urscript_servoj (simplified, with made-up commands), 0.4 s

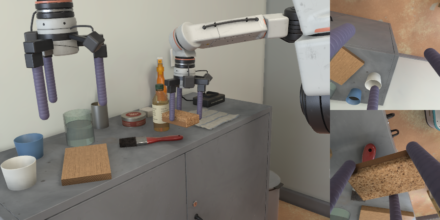R joints 101 34 80 93 -50 -98 -27, 635 -92 97, 2 7 -100, -91 -41 -5, 88. L joints 170 10 -17 104 14 -75 26, 519 412 275, 0 0 -100, -34 94 0, 116. Torso joints 752. Camera -47 780 447, 63 -72 -29, -76 -65 -5
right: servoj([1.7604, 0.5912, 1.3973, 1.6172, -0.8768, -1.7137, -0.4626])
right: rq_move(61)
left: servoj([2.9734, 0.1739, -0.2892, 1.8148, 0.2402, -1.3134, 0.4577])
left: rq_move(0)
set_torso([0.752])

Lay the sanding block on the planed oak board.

right: servoj([1.7621, 0.3543, 1.3824, 1.4405, -0.8844, -1.6532, -0.2594])
right: rq_move(97)
left: servoj([2.9734, 0.1748, -0.2894, 1.8157, 0.2399, -1.3121, 0.4569])
